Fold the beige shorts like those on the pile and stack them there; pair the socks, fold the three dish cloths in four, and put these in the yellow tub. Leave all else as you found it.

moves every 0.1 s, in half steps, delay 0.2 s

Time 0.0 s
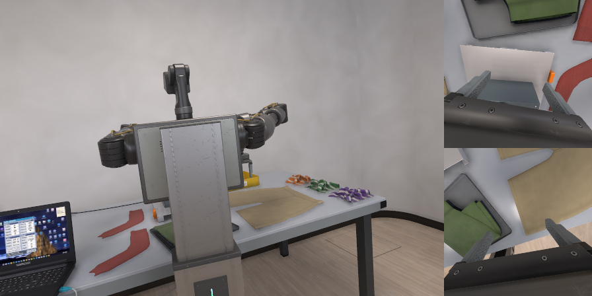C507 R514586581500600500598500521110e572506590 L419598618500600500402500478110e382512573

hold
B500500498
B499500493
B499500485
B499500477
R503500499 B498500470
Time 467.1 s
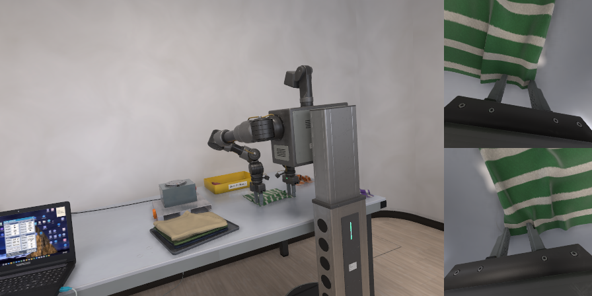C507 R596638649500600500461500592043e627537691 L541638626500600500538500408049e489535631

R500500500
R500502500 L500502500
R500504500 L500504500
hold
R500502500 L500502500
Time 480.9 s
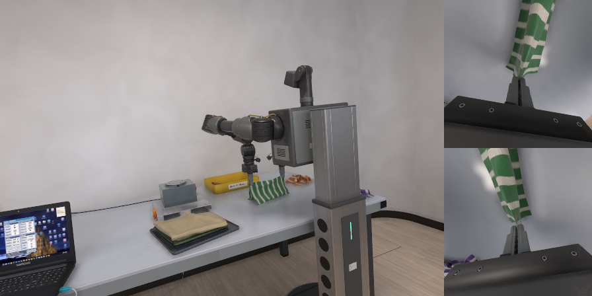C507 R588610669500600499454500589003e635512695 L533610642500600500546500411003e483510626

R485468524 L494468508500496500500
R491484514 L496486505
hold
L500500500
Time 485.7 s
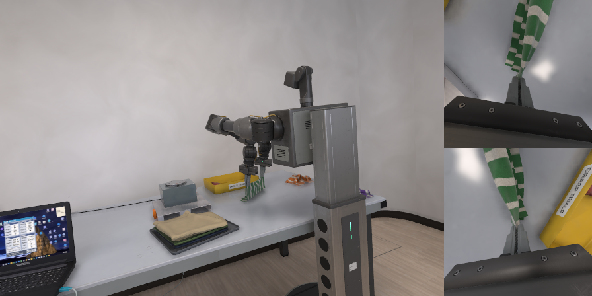C507 R560615698484598511416480550003e625517691 L528615646483598510584519450003e490513632

R536538479508500515500 L534538478508500515500e611518551
R537538477508500515500 L535538477508500515500e615528547
R538538476508500512500 L537536477508500515500e619534538
R537538477508500512500 L537538477507500514500e625532529
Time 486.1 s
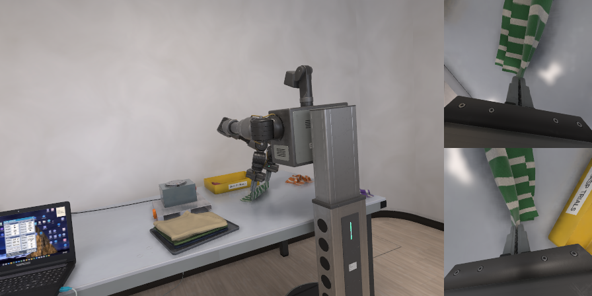C507 R567623694474595516419469549003e636523695 L535623641474595516582531451003e508519643

R537538477508500512500 L535538477508500512500e621538519
R539536478508500512500 L537536477508500512500
R537532477506500511500 L537532477507500510500
R532528479505500509500 L533526480505500509500
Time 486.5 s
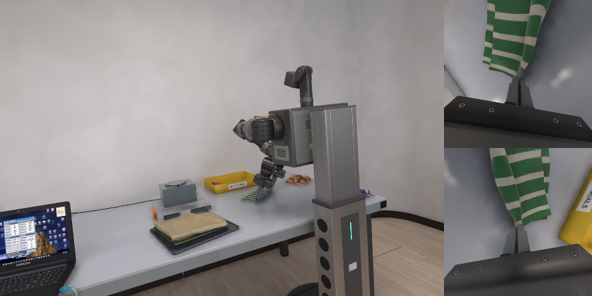C507 R574630689465591521422460547003e645531697 L542630637465591521578541453003e532526649

R522518486 L523518484
R510508492 L512508492
hold
L500500500
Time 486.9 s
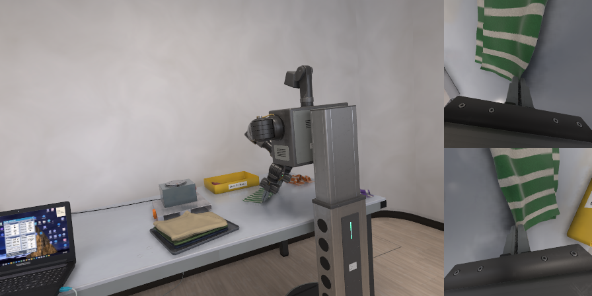C507 R581636685460588524425453546003e653538698 L549636633460588524576547455003e547534649

hold
hold
R500500500500500500517 L500500500500500500517
R500500500
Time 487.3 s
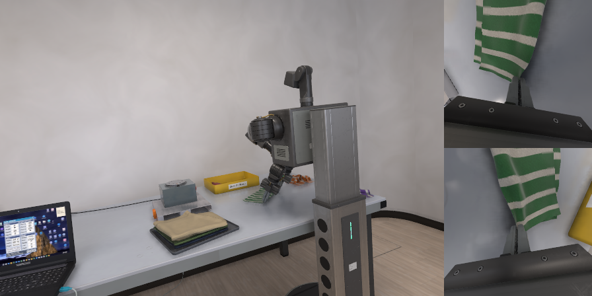C507 R581636685460588524424453546003e653538698 L549636633460588524576547455003e548535649

hold
hold
hold
hold
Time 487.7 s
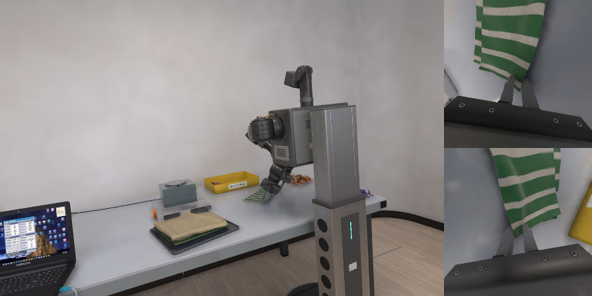C507 R581636685460588524424453546020e653538698 L549636633460588524576547455020e548535649

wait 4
L498500499
hold
hold
hold
R506488496 L507488494500502500500
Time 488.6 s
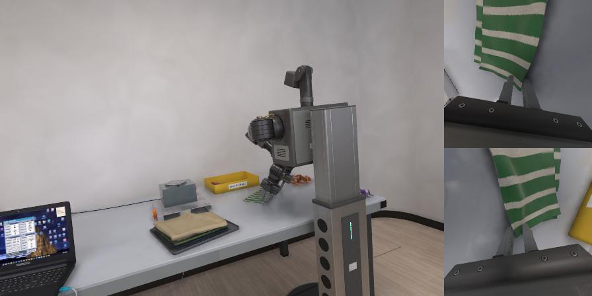C507 R581636685460588524424453546020e653538698 L549636633460588524576547455020e548535649

R512476492 L513476491
R513462491499500497500 L516462490500502496500
R510454492495500491500 L512456492495500491500
R501452498489500482500e459428503 L503454497489500482500
R495456502486500474500 L495456502483500475500
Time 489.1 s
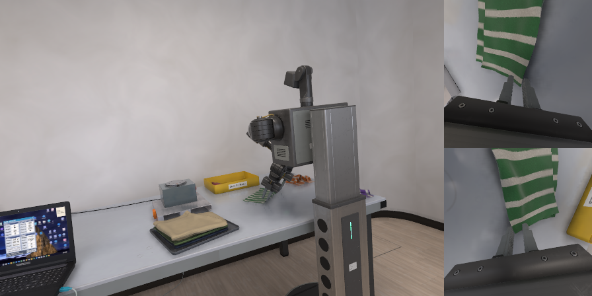C507 R584631684461589524424454546020e654532699 L552631631461589524576545454020e548529649

R490464507486500474500 L489464506485500475500
R489474504489500482500 L489474506489500482500
R496484505493500490500 L497486503
hold
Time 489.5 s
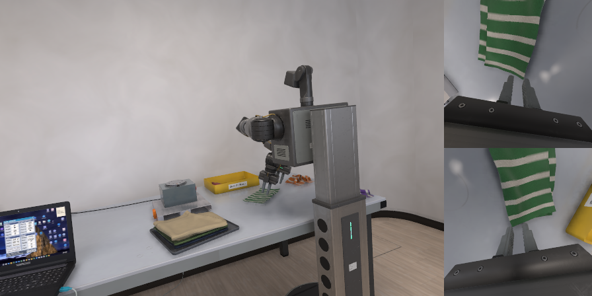C507 R583623684474595516418469549020e646522698 L551623631474595516581531450020e532520649

hold
hold
hold
hold
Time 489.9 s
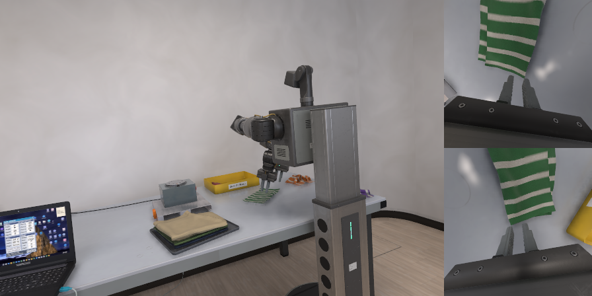C507 R583621684478597514417474550020e644519698 L551621632477596514582526450020e526518648

hold
R499500497 L500498500
hold
R498500499
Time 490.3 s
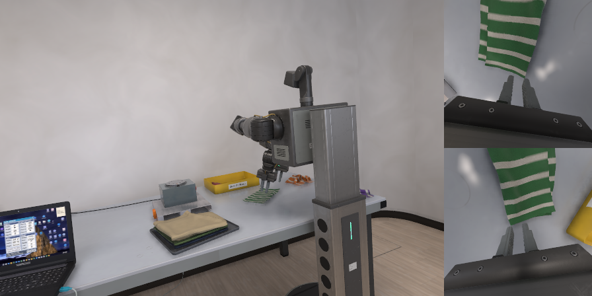C507 R582621684478597514417474550020e644519698 L550621632477596514582526450020e526518648

hold
hold
hold
R503496497496508498540 L490498507500494496540
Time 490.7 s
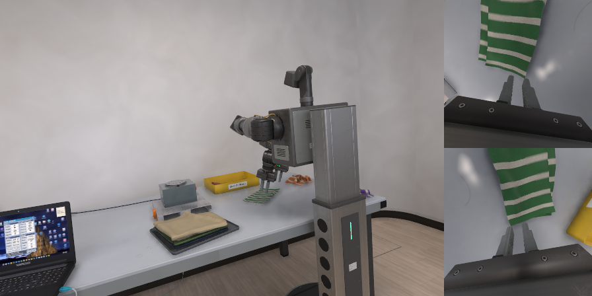C507 R582621684478597514417474550020e643520697 L550621632477596514582526450020e526518648

R507494494493514497540 L478494514497486492540
R510490489490522493540 L466492522497476488540
R511488485486528491540 L461490526496472485540
R510488483486532491531 L460488530497468483500
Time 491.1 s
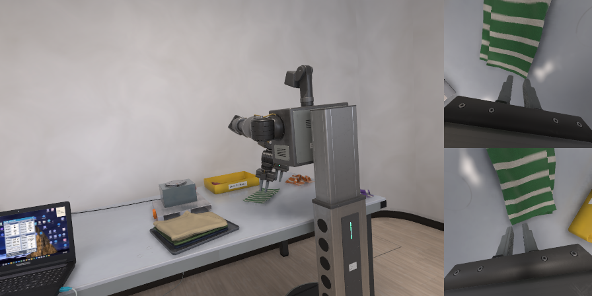C507 R583621684479597512419476554025e643519697 L549621633479597512585524453030e520517647

R510488483485532493500 L462488533494468484500
R509490480484532492500 L469490534494468484500
R509490480484532492500 L473492534494468484500
R507492479485530491500 L480492535495468482500
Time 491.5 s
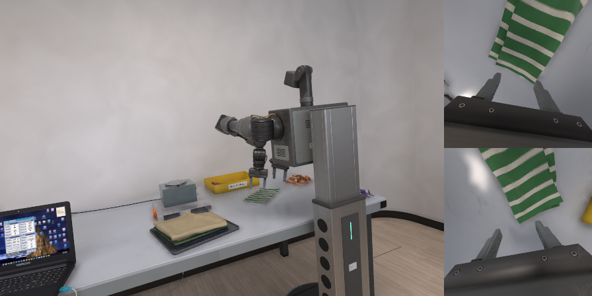C507 R585619681486599507431486571070e642518697 L541619639488599506595513472070e501514639

R506494477485530493500 L483492536496468485500e458492472
R503496475488532497500 L488494541498466490500
R501496474495534502500 L491496542500466496500
R496496471498536504500e496500500 L496496542500466500500
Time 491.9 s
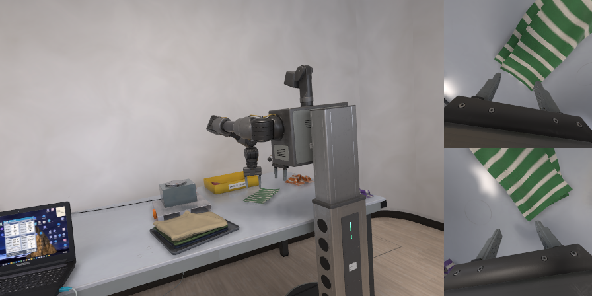C507 R586617676492600498448498586070e641518697 L536617646499600500600502493070e489513632

R490496469497536505500 L493496543500464500500
R485498466497536505500 L493496543500464500500
R483500466498534504500 L494500541500464500500
R479498470500534504500 L498498539500464500500
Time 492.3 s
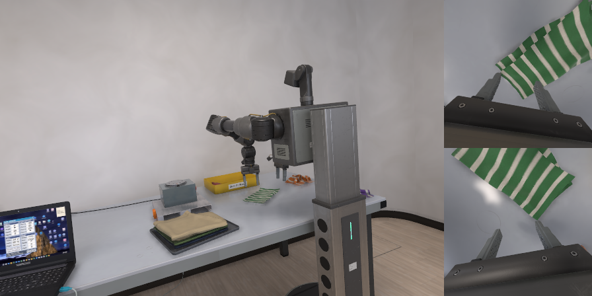C507 R586616671490599498471499596070e641519697 L535616655500600500598500518070e489513632

R479498475499536506500 L498498537500464500500
R477498478499536506500 L500498533502466501500
R475500482500536504500 L502500529502466501500
R474500486500534504500 L505502527500464500500
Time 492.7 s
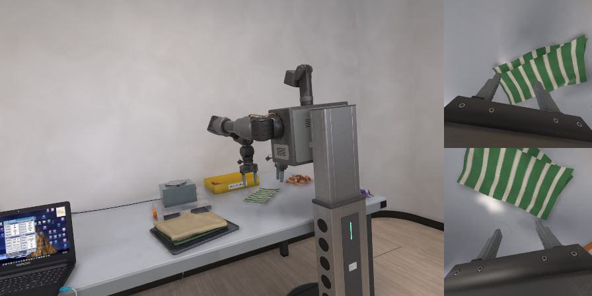C507 R582616665486599500496500600070e637521696 L534616663501600499591500542070e491514633

R471502487502534505500e466504488 L508502526500464500500
R468502487502536505500e462504487 L514502526500464500500
R465504486502536505500e456506482 L517504525500464500500
R461502489502536505500e457504484 L519504522500464500500
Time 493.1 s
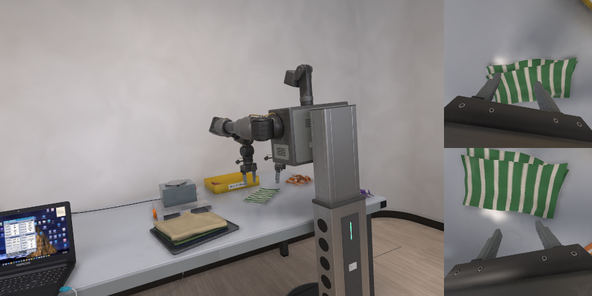C507 R577616662483598504520500598070e631523694 L534616668501600500578500563070e493516635

R463506489502534505500 L520504518500468500500
R468504492500528504500 L517504515500474500500
R477504494501520503500 L515504511500480500500
hold
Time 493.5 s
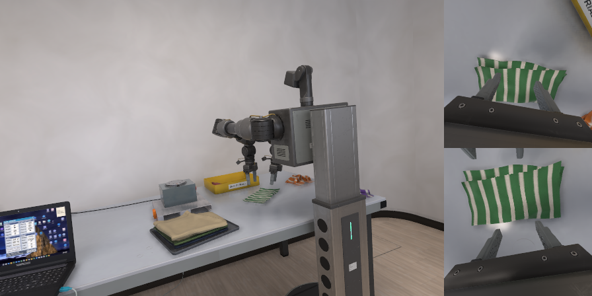C507 R569617659481598510544500590070e622524690 L538617673501600500560500580070e497519637

R498500499 L504498502502496501500
L500498500
hold
R500500500
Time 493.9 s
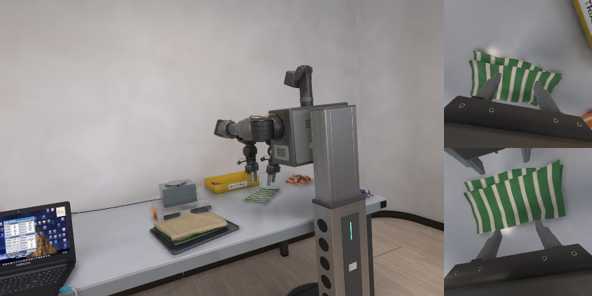C507 R566617658481597512552500585070e619525688 L540618674501600500552500585070e499520638

R500504500 L500504500
R500518500e500518500 L500518500e502510501
R500536500e500536500 L500536500e502530501
R500550500e500550500 L500550500e502546501
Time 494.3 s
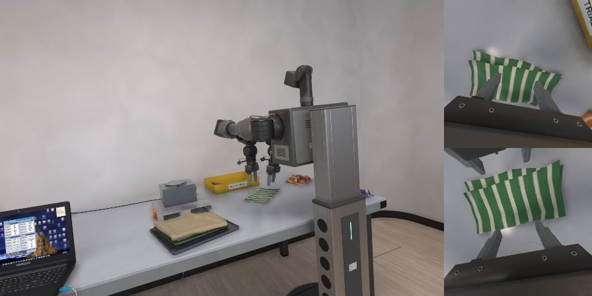C507 R566618658481597512552500586070e619525688 L540618674500600500552499586070e499520638

R499552502e500550500 L500552500e502550501
R500550500e500548500 L500550500e502548501
R501538498e500538500 L500538500e501540498
R501522498e500524500 L501522498e501526498
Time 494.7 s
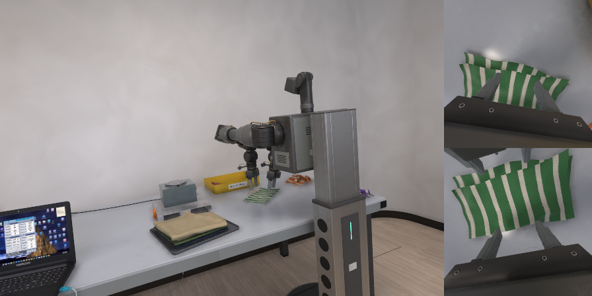C507 R566629659481598512552500586070e619536688 L540629675500600500552500585070e500530639

Re502510501 Le501510498
hold
hold
hold
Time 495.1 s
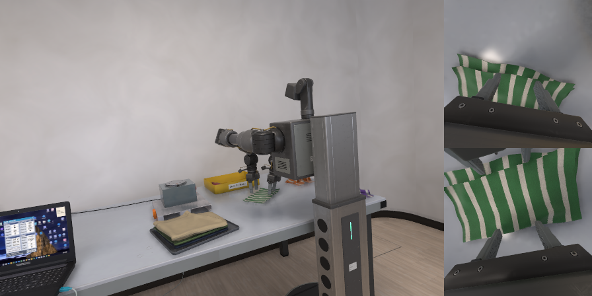C507 R566632658481597512552500586070e619539688 L540632675500600500552500585070e500534639

hold
R497500501500502500500 L505502498
R495500502 L513502495500502500500
R495502502500502500500 L517504492
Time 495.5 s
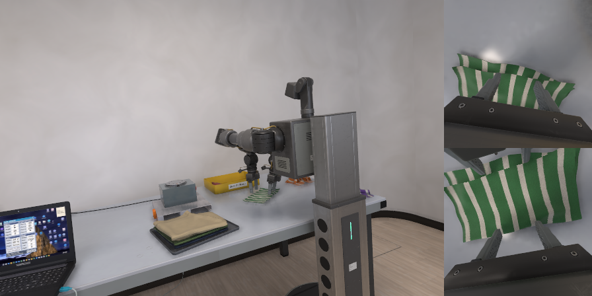C507 R566632658481597512552500586070e619539688 L540632674500600500552500585070e500533639

R495506502499504502500 L517508492499504502500
R497512503 L514516493
R497516503 L509518495
R497518503 L503518497
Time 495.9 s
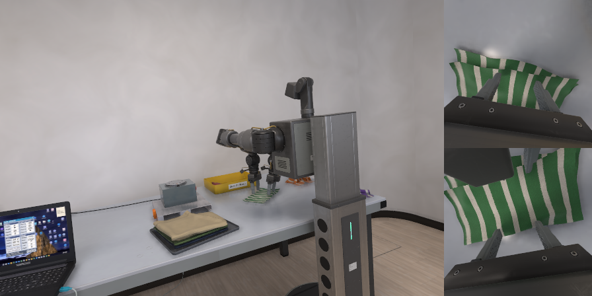C507 R565633659481597512554500584070e619540688 L543633673500600500554500584070e501534639

R497514501 L501514498
R498508499 L500510500
hold
hold
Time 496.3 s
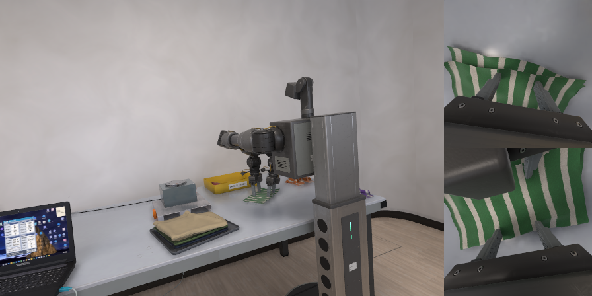C507 R565636659481597512554500584070e619543688 L544637673500600500554500584070e502537640

L500498500
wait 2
L500500500
R502504501 L500504500
R500508500501500498500 L500510500501500498500
R500512500 L501512498
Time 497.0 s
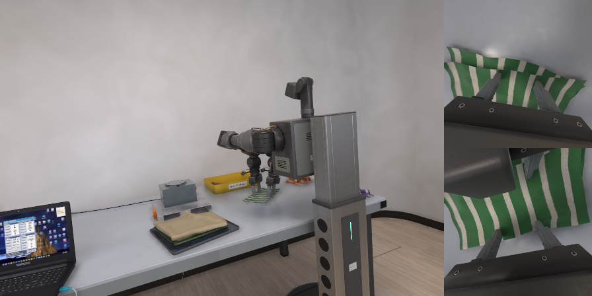C507 R564636659481597512554500584070e619543688 L544637673500600500554500584070e502537640

R500512500 L498512499
R500510500500498500500 L498510499
R500508500 L501510498
L501510498498500499500
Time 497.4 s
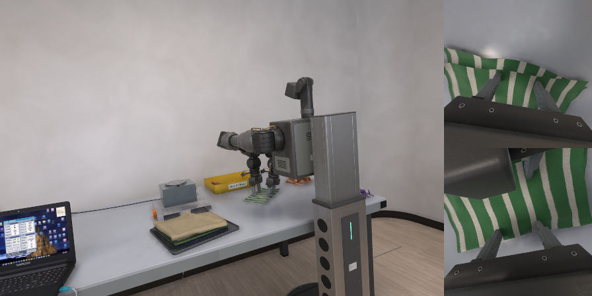C507 R564638659481597512554500584070e618544688 L544638673500600500554499584069e502538640

hold
L498508499
hold
hold
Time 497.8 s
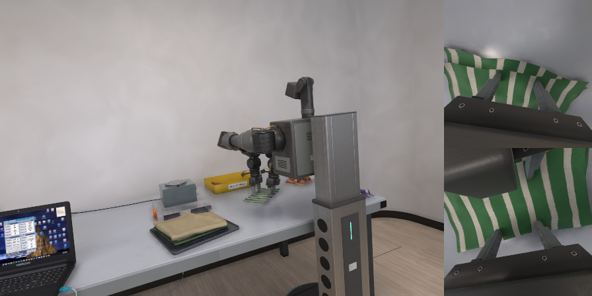C507 R564638659481597512553500585070e619545688 L544638673500600500554500584070e502539640

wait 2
R500506500501500498490 L499508497500500500490
R500506500501500498490 L499508497500500500490
R500506500500500500490 L498508499500500500490
R502506501500500500490
R502508501500500500490 L500508500500500500490
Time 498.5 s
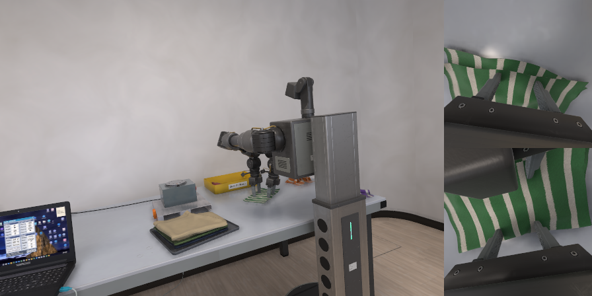C507 R564638659481597512553500585060e618545688 L544638673500600500554500584069e502539640

R502508501501500498490 L500508500498500499490
R502508501501500498490 L501508498498500499490
R502506501501500498490 L501508498501500498490
R502506501501500498490 L501508498500500500490
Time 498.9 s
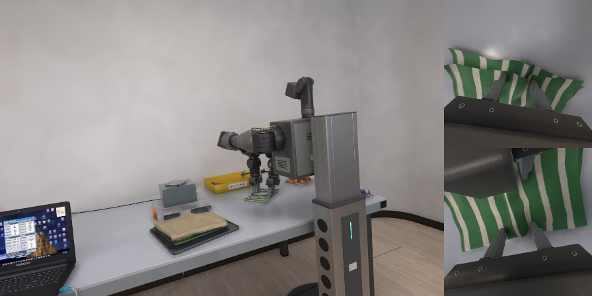C507 R564638659481597512553500585051e619545688 L544638673500600500553500585050e502539640

R501508503501500498490 L500508500498500499490
R501508503500500500490 L500508500498500499490
R503506503500500500490 L500508500500500500490
R503506503501500498490 L500508500500500500490
